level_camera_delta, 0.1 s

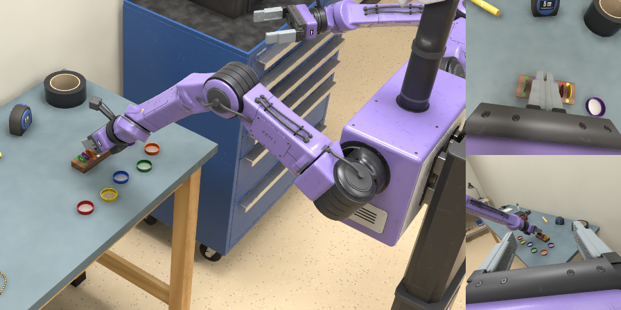R 164 983 1681, -96 7 -26, -26 0 97, 94. L -250 1243 1499, -61 67 43, 58 0 82, 3. Camera 1305, 6 64 77, 100 -9 0

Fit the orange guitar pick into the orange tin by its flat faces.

R500500500 L498513501500500500504
